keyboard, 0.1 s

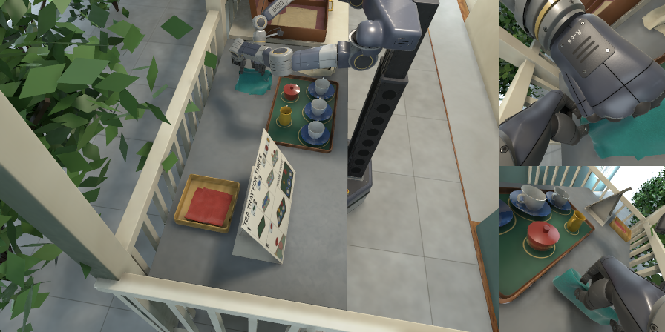R 66 1179 1411, 2 100 3, -1 3 -100, 0, tips 15 40 123, 16 55 125, 7 45 63, -10 43 56, -22 42 51. L -41 1182 1426, -4 100 -4, -2 -5 -100, 0, tips 16 -39 123, 17 -54 124, 7 -45 62, -10 -43 56, -22 -42 51. Base. Camera 1270, 0 82 57, 100 0 0

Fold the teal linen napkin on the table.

R> d1 f5 w7 L> d1 f5 w7 i1
